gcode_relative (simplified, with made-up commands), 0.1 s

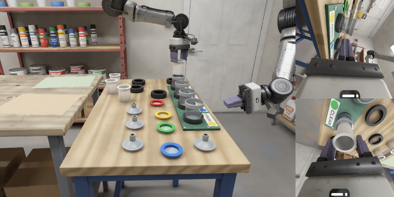R -106 -71 1028, 0 0 -100, 62 -78 0, 60. L 237 54 932, 0 -97 -25, 0 -25 97, 0. Base. Camera 870 -251 1210, -93 2 -37, 2 100 0

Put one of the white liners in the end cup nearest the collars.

T1 G91 G1 X0.1 Y-0.1 Z-9.7 A0.0 B0.0 C0.0 S58.9
T2 G91 G1 X0.0 Y0.0 Z0.0 A0.0 B0.0 C0.0 S0.3
